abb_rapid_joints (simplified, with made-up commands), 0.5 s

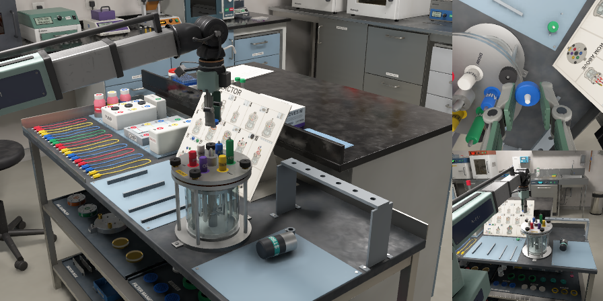R joints 11 99 123 123 0 -99 50, 737 -133 1053, 1 0 -100, 87 49 1, 26. Torso joints 681. Base. Camera -18 -1214 1501, 55 75 -38, 80 -60 -2
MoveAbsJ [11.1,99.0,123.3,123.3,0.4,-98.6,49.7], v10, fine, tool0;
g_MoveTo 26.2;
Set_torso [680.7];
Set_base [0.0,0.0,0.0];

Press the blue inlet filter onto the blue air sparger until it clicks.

MoveAbsJ [17.0,100.0,118.1,118.1,-0.1,-99.9,43.2], v150, fine, tool0;
g_MoveTo 0.0;
